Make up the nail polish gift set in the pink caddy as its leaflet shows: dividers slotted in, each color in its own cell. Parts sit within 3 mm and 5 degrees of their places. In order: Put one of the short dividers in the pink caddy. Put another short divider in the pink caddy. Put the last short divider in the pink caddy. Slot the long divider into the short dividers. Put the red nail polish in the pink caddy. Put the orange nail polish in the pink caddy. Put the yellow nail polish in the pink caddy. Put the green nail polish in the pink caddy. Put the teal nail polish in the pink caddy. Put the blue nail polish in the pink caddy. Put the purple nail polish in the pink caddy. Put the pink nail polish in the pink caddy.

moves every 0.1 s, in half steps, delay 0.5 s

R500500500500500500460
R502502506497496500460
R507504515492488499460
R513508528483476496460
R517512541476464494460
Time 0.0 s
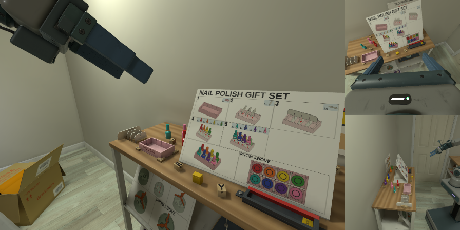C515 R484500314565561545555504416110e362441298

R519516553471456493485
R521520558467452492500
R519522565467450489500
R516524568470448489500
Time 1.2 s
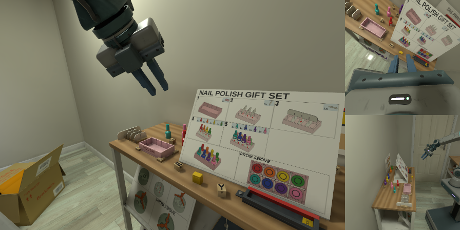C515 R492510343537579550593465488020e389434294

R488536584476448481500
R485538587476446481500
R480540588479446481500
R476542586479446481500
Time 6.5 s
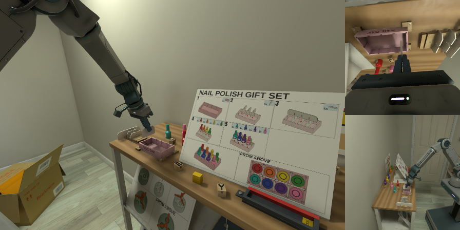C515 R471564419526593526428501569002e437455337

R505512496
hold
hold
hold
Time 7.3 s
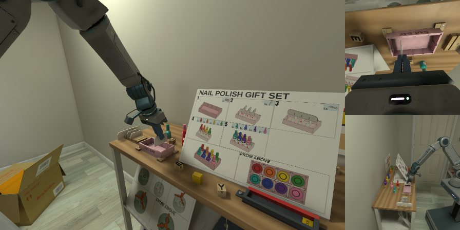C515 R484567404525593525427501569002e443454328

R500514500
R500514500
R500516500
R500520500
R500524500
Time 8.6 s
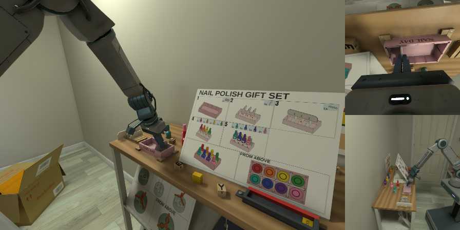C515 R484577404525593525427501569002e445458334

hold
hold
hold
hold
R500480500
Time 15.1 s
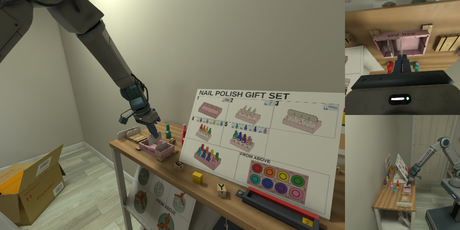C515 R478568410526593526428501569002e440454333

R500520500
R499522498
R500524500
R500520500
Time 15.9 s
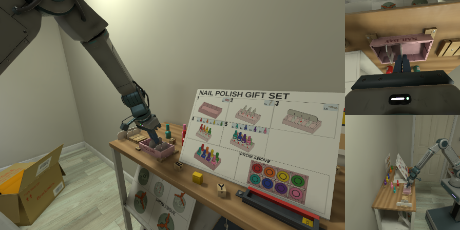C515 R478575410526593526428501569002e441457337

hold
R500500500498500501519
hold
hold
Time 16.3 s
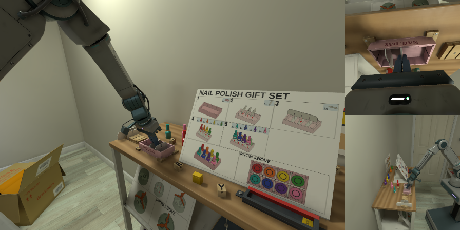C515 R478578411526593526428501569002e441459339

R500500500
hold
hold
R500480500
R498460501
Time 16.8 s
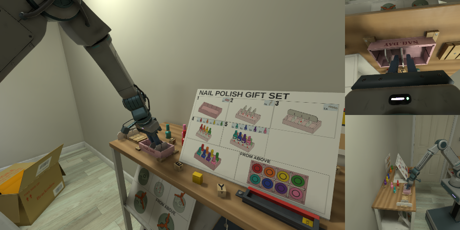C515 R478578411526593526428501569021e442459339

R492450506
R482454518
R463462540
R447470558
R435482569500498500500
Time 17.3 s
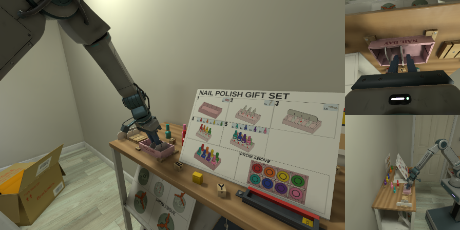C515 R478575411526593526428501569021e441458338

R432492571
R430496573501500502500e478520542
R431500573e480524544
R434502570e477526546
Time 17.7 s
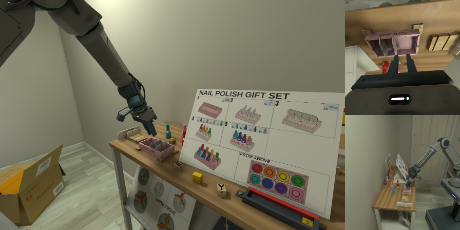C515 R472566417526593526428501569021e438455336

R437504567e475528548
R444504558
R455508546
R472512529
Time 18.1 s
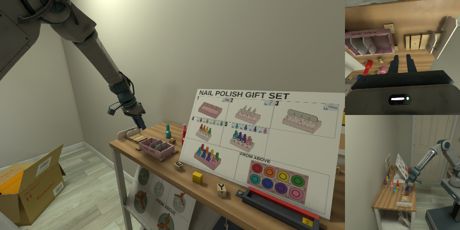C515 R458564432525593526427500569021e433458345

R488516513
R498512504
hold
hold
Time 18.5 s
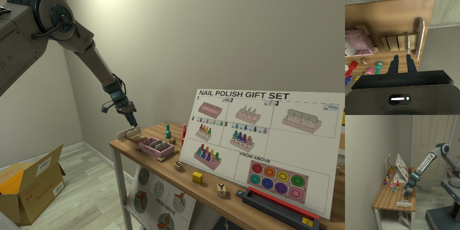C515 R445565446525593526427500569021e428464354

hold
R500510500502500499500
R501522502
R501532502502500499500
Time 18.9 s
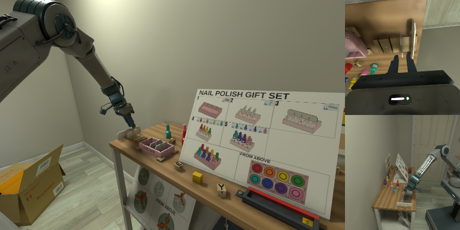C515 R443568449525593526427500569021e426467358

R503536500
R500530500
R500522500
R500512500
R502506499
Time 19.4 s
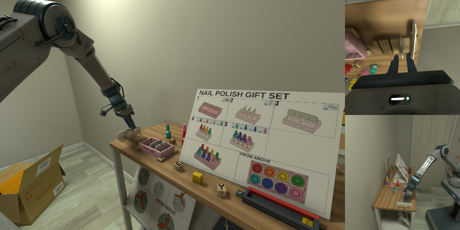C515 R443570449526593527427500569021e425468359

hold
hold
R500500500500500500479
hold
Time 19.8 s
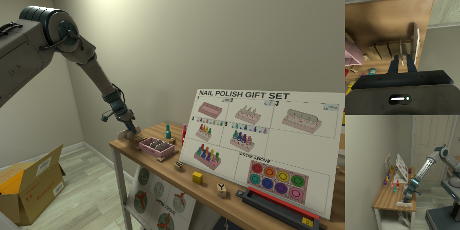C515 R443576449526593527427500569021e425470362

hold
hold
hold
hold
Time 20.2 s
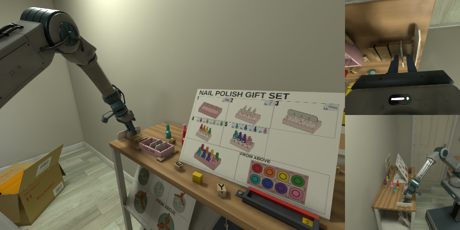C515 R443577449526593527427500569021e425470362

R500484500
R502466496
R511454485
R525452474
R540460455
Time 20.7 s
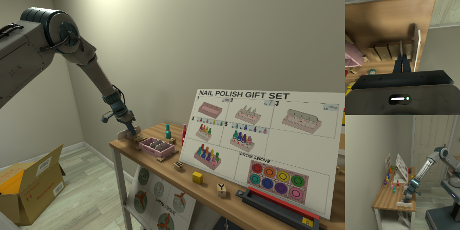C515 R443577449526593527427500569002e425471362

R556472439e528464447
R565482428e533468446
R567490427e530472448
R564496427497500500500e525476452
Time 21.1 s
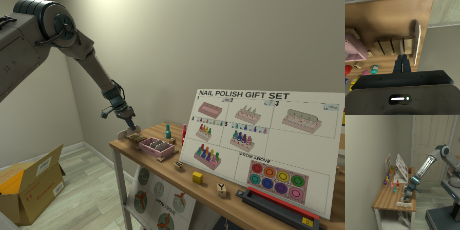C515 R445570447526593527427500569002e425467359

R562500431e523482456
R554504440e521486463
R543508452e518492472
R526514469
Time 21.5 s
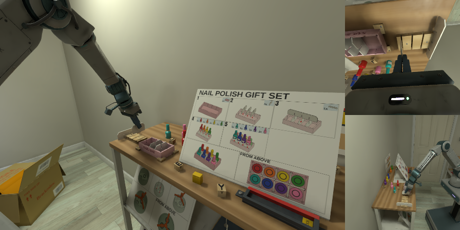C515 R457564433526593527427500569002e430459348

R513518484
R505512496
hold
hold
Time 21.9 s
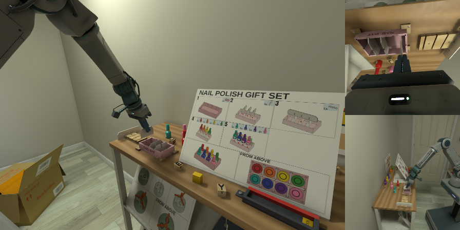C515 R469565420526593527427501569002e435455339

hold
hold
R500504500
R500510500
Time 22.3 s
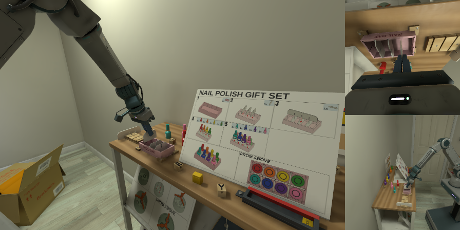C515 R471568417526593526427501569002e437455337

R500514500
R501514502
R500514500
R500516500
R500520500
R500522500
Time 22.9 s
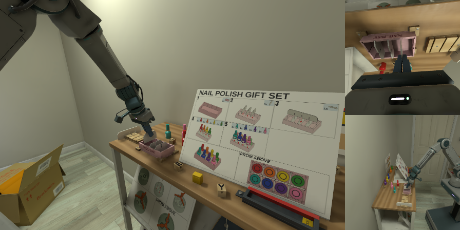C515 R471569417526593526427501569002e437456338

R500522500
R500520500
R500516500
R500510500
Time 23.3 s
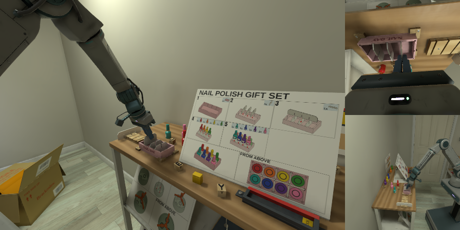C515 R472572417526593526427501569002e437457340

R499504498
hold
hold
hold
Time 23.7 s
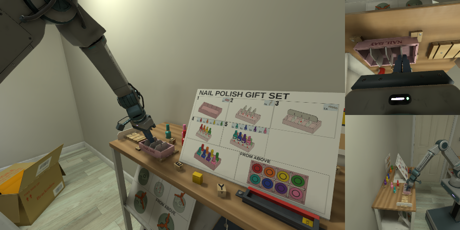C515 R472577417526593526427501569002e438459342

R500500500500502500519
hold
R500500500500500500500
hold
hold
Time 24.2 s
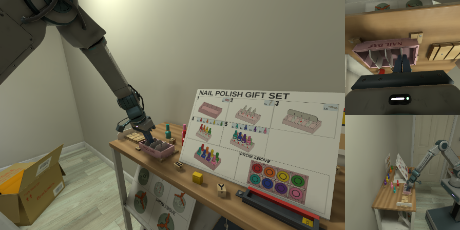C515 R471578417526593526427501569002e437460343

hold
R500482500
R498462501
R492450506
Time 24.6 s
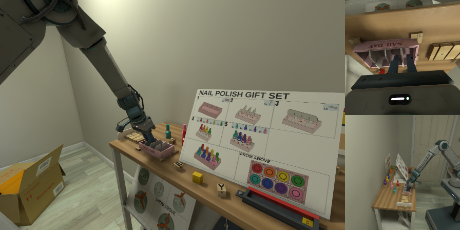C515 R471578417526593526428501569021e437460343

R482448516
R462456535
R442468552e479500515
R428482564
R428490567
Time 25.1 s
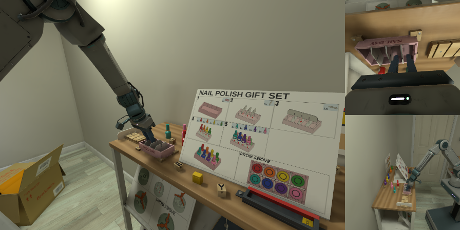C515 R471574417526593526428501569021e437458341

R425494567
R425500567501498502500
R428502564
R431504561
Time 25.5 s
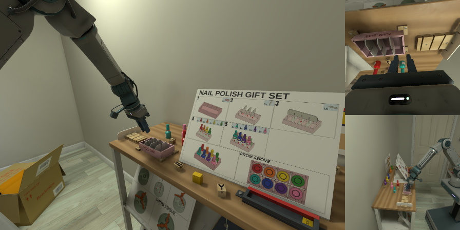C515 R464565424526593526428501569021e433456341

R440504554
R451508542
R471512525
R485516513
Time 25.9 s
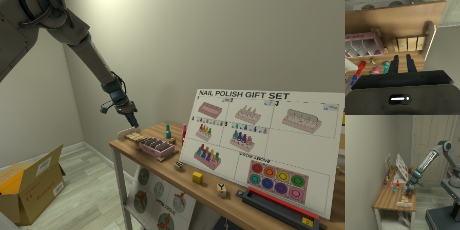C515 R446563440526593527427500569021e425461352

hold
hold
hold
R500500500
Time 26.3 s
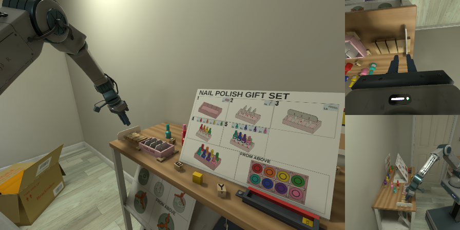C515 R435565450526593527427500569021e421465358

R501502502
R501512502502500499500e507506505
R503522500e504508507
R503532500e499512511
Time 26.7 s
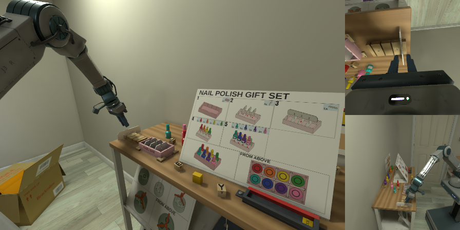C515 R433567451526593527427500568021e420467360

R500536500e499516514
R500530500
R502522499
R500512500
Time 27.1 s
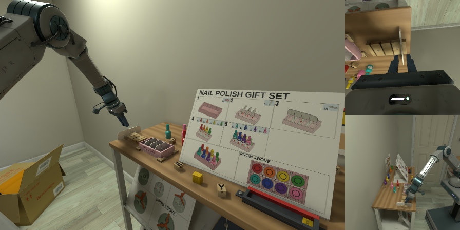C515 R433568452526593527427500569021e421467361

R500506500
R500502500
hold
hold
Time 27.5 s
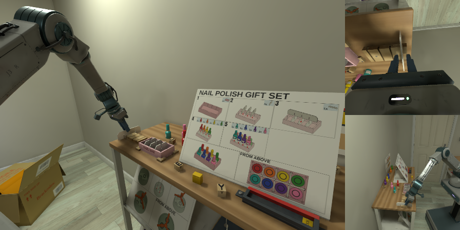C515 R434574452526593528427500568021e421470363

R500500500500500500479
hold
hold
hold
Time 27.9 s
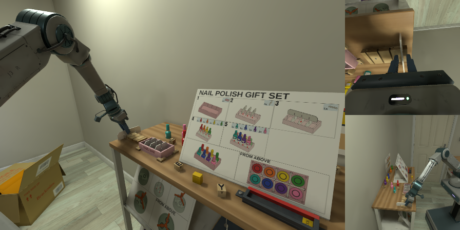C515 R434576452526593528427500568021e421471364

hold
hold
R500480500
R503462497500498500500
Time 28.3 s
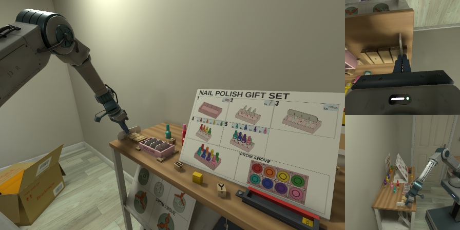C515 R434576452526593528427500568001e420471364

R511446491500488500500
R521446482500474500500
R541452465500460500500
R555464450500450500500
R561476445500444500500
R560486446500442500500
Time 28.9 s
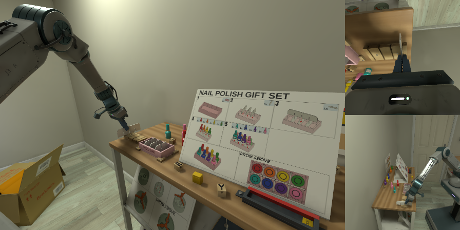C515 R434571451526593528426500567001e421469362

R556494449500442500500e599512428
R555498450500442500500
R556500449500442500500
R554502449497442500500
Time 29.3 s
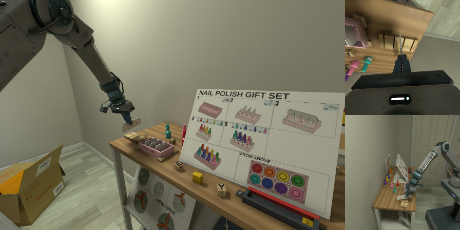C515 R445561442514592536407501536001e435460346

R555502448499442498500
R557502446500442500500
R560502441500442500500
R561504440500444500500
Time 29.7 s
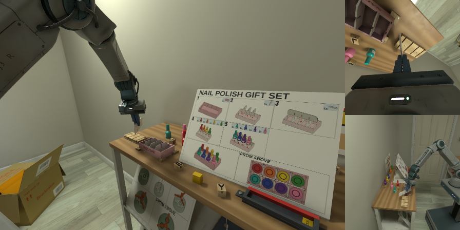C515 R455561432500592538400501499001e450462335

R558506442500452500500e551554451
R552508450499462498500e538546465
R535512467499476498500e523530481
R517516483500488500500e512518492
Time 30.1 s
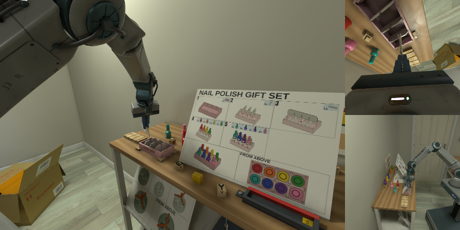C515 R467561420484593534410501457001e468472320

R505512493500494500500
hold
hold
hold
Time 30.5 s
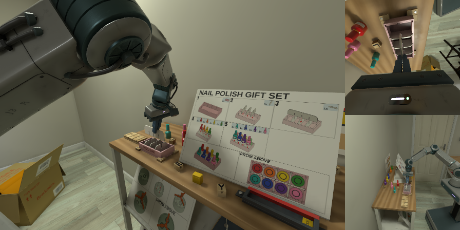C515 R479562409474593527428501430001e479483309

hold
hold
hold
R498504501498500501500
R497510503
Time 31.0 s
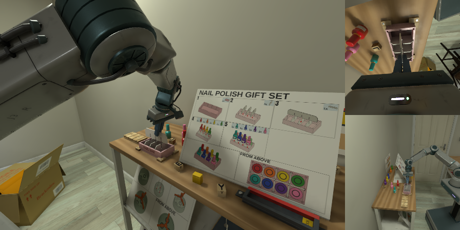C515 R480564407473593526431501428001e480486308

R497514503
R496514501
R497514500
R500516500
R500518500
R500522500
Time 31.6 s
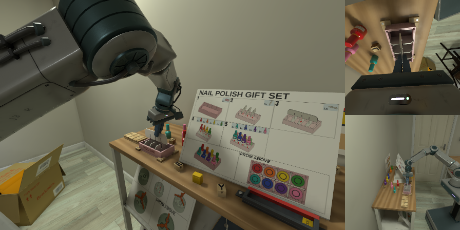C515 R479565408473593526431500428001e481486309

R500524500
R500526500
R500524500
R500522500
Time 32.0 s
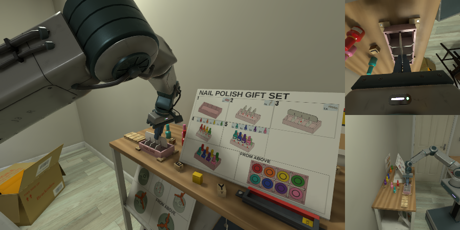C515 R479569408473593526431500428001e481487310

R500516500
R500510500
R500506500
hold
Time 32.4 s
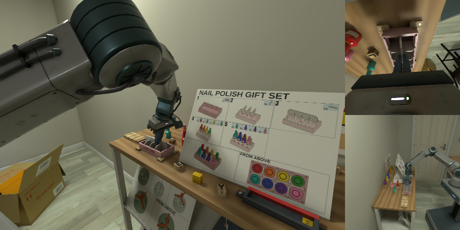C515 R479574408473593526431500428001e482490311

hold
R500500500500500500500
hold
hold
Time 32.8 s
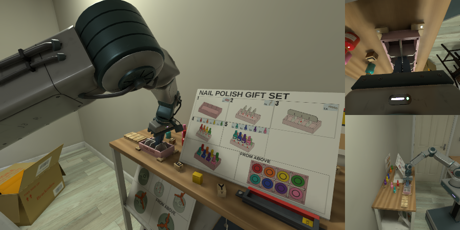C515 R479577408472593526431500427001e483491311

hold
R500500500500500500519
hold
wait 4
R500480500
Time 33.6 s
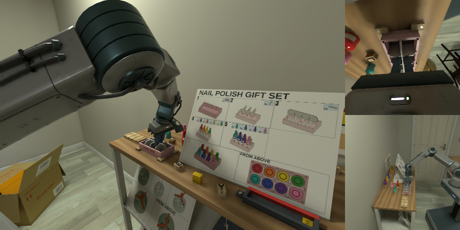C515 R479577408472593526431500427020e483492311

R500460500499504498500
R503450500499520498500
R504452502500538500500
R507456505500550500500
R508458506500556500521
R511462507500558500500
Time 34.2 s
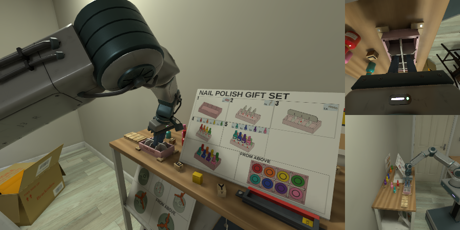C515 R479574408472593526431500428020e482491311

R516466507500558500500
R522472510500558500500e458452512
R526480512500558500500
R529488512500560500500
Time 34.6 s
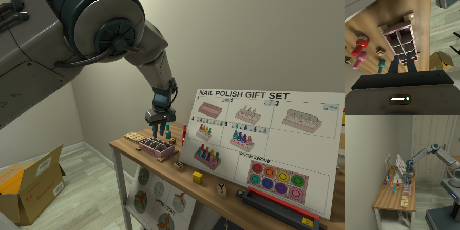C515 R480564408482593532413500451020e477480309

R532494512500560500500
R532498512500558500500
R533500511500558500500
R533500511500558500500
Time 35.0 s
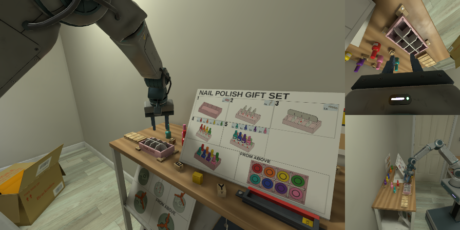C515 R484558410497593537400500493041e467467310

R530498511500558500500
R532500510500558500500
R533500511500560497500e473506549
R533502511499560498500
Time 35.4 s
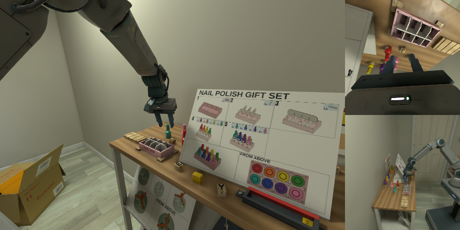C515 R491557413513593535407500536041e458461318

R532502510500558500500
R535502510500558500500
R536502511500558500500
R534506513500552500500
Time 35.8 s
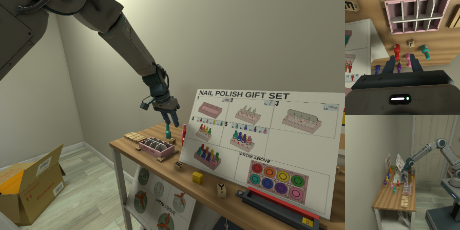C515 R498557415527593526431500572041e451459329

R530508511499542498500
R521512506499528498500
R511516504500516500500
hold
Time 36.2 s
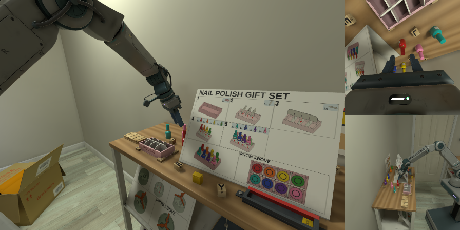C515 R506557417535593512469500595041e447463339

R500504500
hold
hold
R500512500
